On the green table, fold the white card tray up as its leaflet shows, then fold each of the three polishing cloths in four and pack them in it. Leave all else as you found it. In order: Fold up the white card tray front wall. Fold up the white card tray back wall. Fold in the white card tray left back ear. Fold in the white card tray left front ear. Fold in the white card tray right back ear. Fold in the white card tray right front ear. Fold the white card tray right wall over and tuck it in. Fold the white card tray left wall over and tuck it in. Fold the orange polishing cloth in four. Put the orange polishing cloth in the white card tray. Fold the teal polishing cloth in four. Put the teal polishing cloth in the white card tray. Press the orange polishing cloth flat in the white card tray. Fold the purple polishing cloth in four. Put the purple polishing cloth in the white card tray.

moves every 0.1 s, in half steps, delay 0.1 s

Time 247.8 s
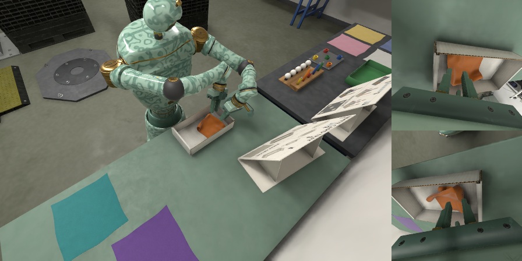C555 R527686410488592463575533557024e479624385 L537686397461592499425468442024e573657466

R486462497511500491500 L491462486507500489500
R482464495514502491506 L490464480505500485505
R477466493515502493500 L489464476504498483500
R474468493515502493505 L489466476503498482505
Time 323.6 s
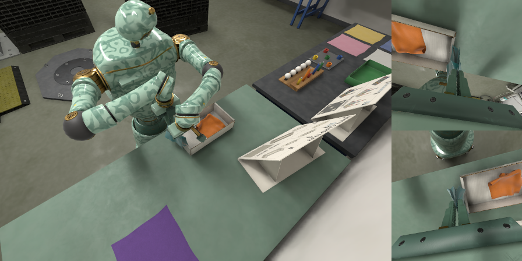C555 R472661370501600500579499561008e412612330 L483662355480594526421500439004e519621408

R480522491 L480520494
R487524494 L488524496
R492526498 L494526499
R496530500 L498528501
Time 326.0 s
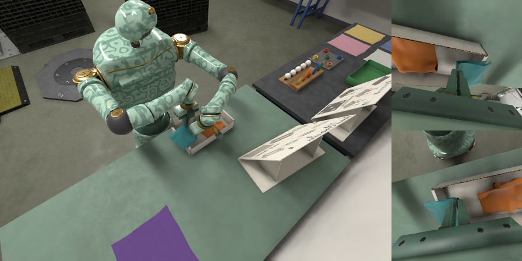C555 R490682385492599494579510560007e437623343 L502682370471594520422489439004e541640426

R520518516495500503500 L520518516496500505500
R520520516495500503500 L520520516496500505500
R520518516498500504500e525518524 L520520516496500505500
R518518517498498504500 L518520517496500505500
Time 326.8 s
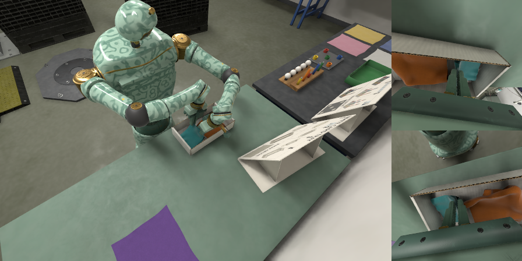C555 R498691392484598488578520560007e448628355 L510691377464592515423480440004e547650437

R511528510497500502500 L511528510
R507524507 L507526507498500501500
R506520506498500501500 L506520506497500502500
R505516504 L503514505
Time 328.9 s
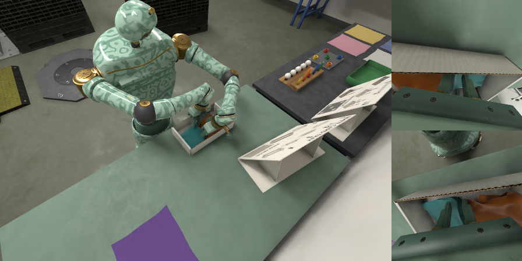C555 R502697394480597484577525559025e453632362 L513697379460591511424474441025e548657443

R505490504492500510500 L506490506491500513500
R504490507492500510500e515500531 L506488506490500514500
R504490507494500509500e511528524 L507486507490500511500
R502492503495500508500e506550517 L504486507492500510500
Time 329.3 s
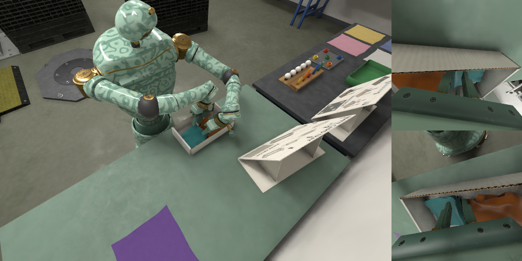C555 R503696395474594479575533557025e456630368 L515695380453588506426464443025e549658448

R500496500496500505500e502554511 L506482506
Re497548507 L507478507
R500500500 L503484505
R500500500
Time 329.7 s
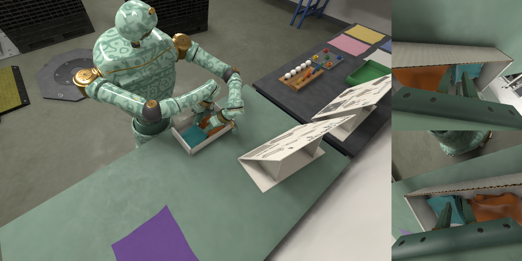C555 R503695395470593477574537556025e457641370 L516692381449586502428459444025e551658451

hold
L500500500
hold
hold
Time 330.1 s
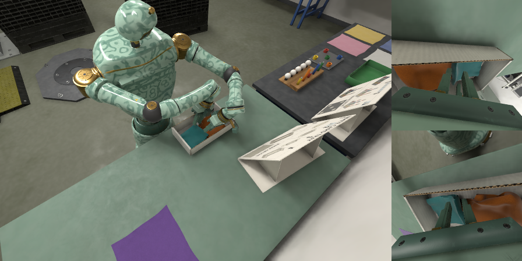C555 R503695395470593477574538556025e457642371 L516691381449586503428459444025e551657451

R498494501501500497500 L500496500501500497500
R500490500502500496500 L499494498502500496500
R499486498504500495500 L496492498506500494500
R497484499506500491497e492486477 L495490496506500491497
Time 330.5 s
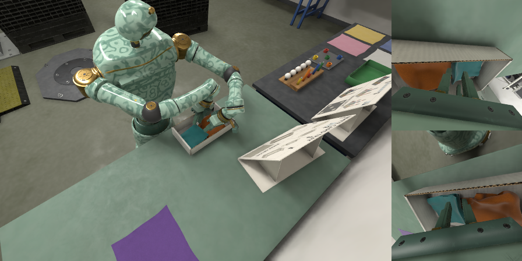C555 R503694395472593478574536557025e457641370 L516690381451587504427461443025e551656450

R497480499508500490500e493480474 L497488495507500489500
R497478499508500490500e490482473 L497488495507500489500
R498478501508500490500e489484476 L497488495507500489500
R497476499508500490496e487486475 L495486496507502489500
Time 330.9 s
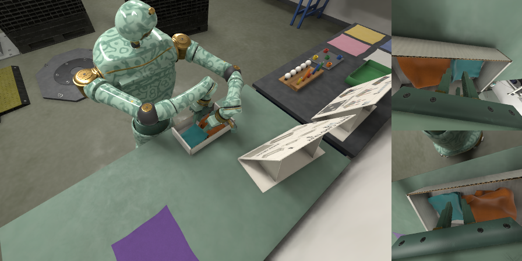C555 R503689395479596483576527559022e454638364 L516688380458590508425470442025e551652446

R495480496508500490500 L494486494508502490497
R492482495508500490495 L494488494510500489493
R491486494507500493500 L493490493509500487500
R489488493506500491496 L490488492507500489495
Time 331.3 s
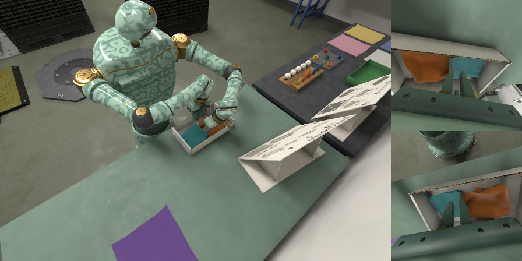C555 R502685394486598489578518560013e451636359 L515686379465593515422480440015e550647441

R489490493508500490500 L486486490507500489500
R487490491508500490500 L486488490509500487497
R487490491508500490500 L486488490510500489500
R489490493506500491491 L489488490508500490495
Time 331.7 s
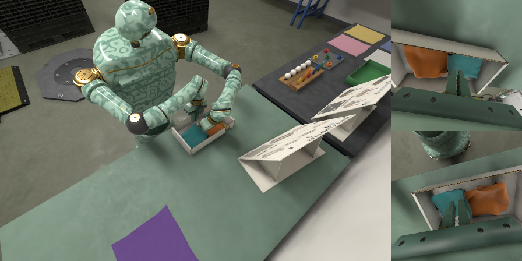C555 R500683392494600494579509561009e446638352 L512684377473594520421491440004e547642435

R490492495506500491500 L490490492506500491500
R490494495506500494500 L489492493505500492500
R492494495505500497500 L492494495504500495500
R496494498503500498500 L495494496504500495500
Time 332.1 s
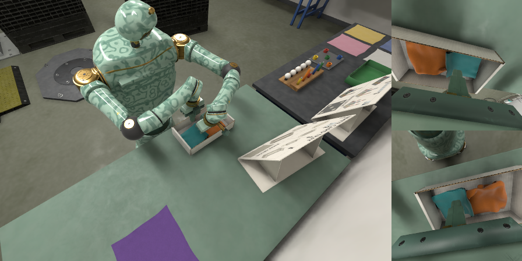C555 R498682391499600499579501561000e442640348 L510682375479595525420498439000e544637430

hold
hold
R498500501
hold
R497498499499498498500 L498498501500500500510
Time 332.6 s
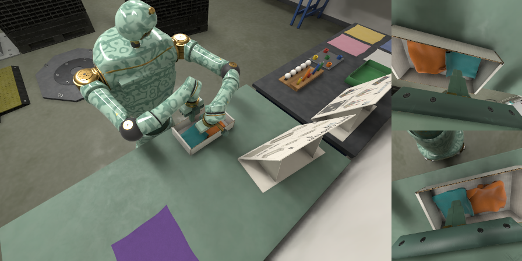C555 R497681390500600500579500561000e441640347 L510681374481595526421501439000e543636428

R493496497499496498500 L504498502499496498506
R485494495500492500500 L512496504498494497505
R476490489500488500500 L521494508496490493500
R469486484500486500500e477500479 L527494509495486492507
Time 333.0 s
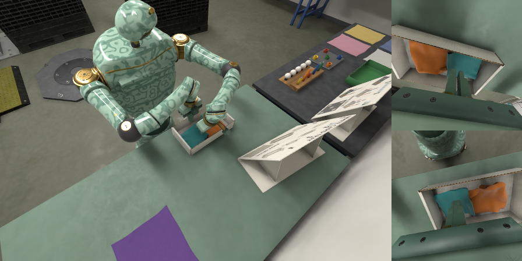C555 R495681389501600500577500564000e440640345 L512681375482595524422501437006e544636429

R463482483500482500500e473500477 L531494508494482490500
R462484481500480500500 L535492511494482490506
R462484481501480502500 L536492512494482490500
R467484481499480503500 L534492512494480490503
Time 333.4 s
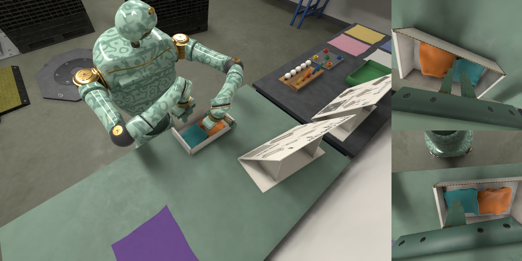C555 R488677385501600500567499574000e434639340 L519680377486597518431503427018e548634435

R473488484498480501500 L528494511496480490500
R480490487500480500500 L522496512497480492503
R488494489501480502500 L513498513497478495500
R494494490499478503500e496510498 L510498515497476495500
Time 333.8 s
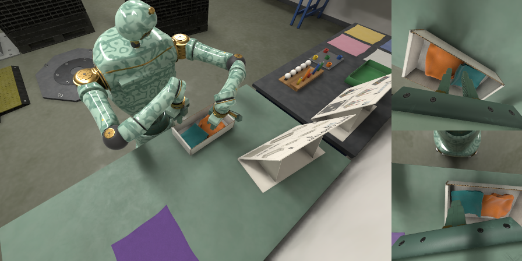C555 R482675382501600500555499583000e429638336 L524679379490599513444505417024e551633440

R496496490498478501500 L510498515497478495500
R496496490500480500500 L509498514500478496504
R495496489500480500500e491496494 L506498513500478496500
R495496489500480500500e490488492 L506500513498478497503
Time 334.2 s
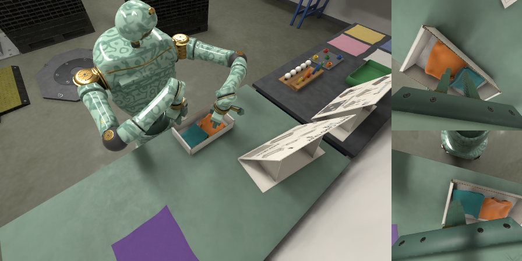C555 R482674379500600500541500591000e428640336 L526679382491599509459505409028e553632445

R496496490500480500500 L507500515498478497500
R496494490500480500500 L507498515497478495500
R496494490500480500500e492494495 L507498515497478495500
R496496490500480500500e491488494 L507498515498478497504
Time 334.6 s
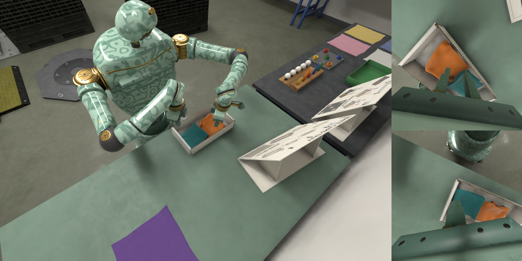C555 R481673377500600500527500596000e426639334 L528679385493600506475504403031e555631449

R498496489500480500500 L509498514500478496500
R497496488500480500500 L509500514500476496503
R495496489500480500500 L507500515498476497500
R495496492499480498500 L507498515498478497500
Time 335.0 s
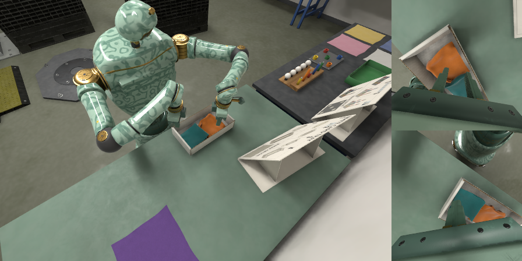C555 R480673374500600500512500599000e424638333 L530679388495600504493503400038e556630453

R496496490497478499500 L507498515497478495500
R496496490498478501500e492490495 L507498515497478495504
R496494490500480500500 L508498516498478497500e503502517
R498494489500480500500 L507500515498478497500
